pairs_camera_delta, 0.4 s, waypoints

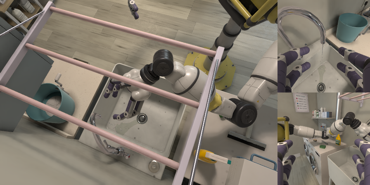R 74 -494 920, 59 77 -23, -80 59 -9, 202, tips 29 -117 235, 29 116 235, -29 116 235, -29 -116 235. L -115 62 882, -63 54 56, -44 -84 32, 94, tips 29 60 234, 29 -60 235, -29 -60 235, -29 60 235. Camera 1946, -12 -31 -94

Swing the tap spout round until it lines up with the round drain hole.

R: position x=+0 y=+0 z=+0 rotation rx=+0.0 ry=+0.1 rz=+0.1 | L: position x=-10 y=+6 z=+0 rotation rx=-0.7 ry=-0.4 rz=-1.9 grip=+1 thumb thumb_x=+0 thumb_y=+0 thumb_z=+0 index index_x=+0 index_y=+0 index_z=+0 middle middle_x=+0 middle_y=+0 middle_z=+0 ring ring_x=+0 ring_y=+0 ring_z=+0
